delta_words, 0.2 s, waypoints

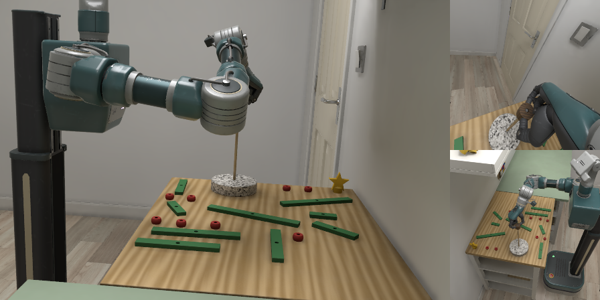R 47 153 1340, -17 97 20, 76 0 66, 14, tips 15 26 107, 17 66 108, 6 45 63, -10 43 56, -22 42 51. Base. Camera 409, 1 21 98, 100 -5 0

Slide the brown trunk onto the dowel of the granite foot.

R down 38 tipaway 0 close 14t499504497i501492497m500500500r500500500l500500500 B500500500
